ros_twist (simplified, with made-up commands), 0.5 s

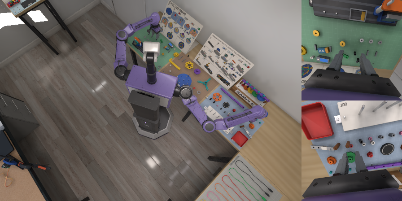R 82 -747 89, 0 0 -100, 48 88 0, 24. L 619 168 109, -1 0 -100, 54 84 -1, 51. Base. Camera -390 -181 1374, 28 13 -95, 33 -94 -4

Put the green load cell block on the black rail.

right_twist: {linear: {x: 0.000, y: 0.000, z: 0.000}, angular: {x: 0.00, y: 0.00, z: 0.00}}
right_gripper: {position: 0.024}
left_twist: {linear: {x: 0.057, y: -0.074, z: -0.121}, angular: {x: -0.01, y: -0.02, z: -0.45}}
left_gripper: {position: 0.051}
cmd_vel: {linear: {x: 0.000, y: 0.000}, angular: {z: 0.000}}
